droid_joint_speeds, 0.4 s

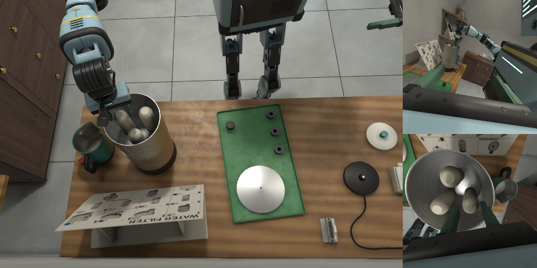R joints 132 71 -119 81 -81 95 -1, 435 -551 336, 0 -1 -100, 14 -99 1, 47. L joints 38 47 -1 123 -48 73 -30, 324 181 469, -7 -99 -9, -99 6 13, 110. Torso joints 512. Base. Camera 869 -331 1148, -37 1 -93, 18 98 -6

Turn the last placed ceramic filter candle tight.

[-0.06, 0.00, 0.01, 0.00, 0.00, -0.03, -1.97, 0.57, -0.02, 0.00, 0.00, -0.01, 0.00, 0.00, -0.01, 0.00, 0.003, 0.000, 0.000, 0.000]
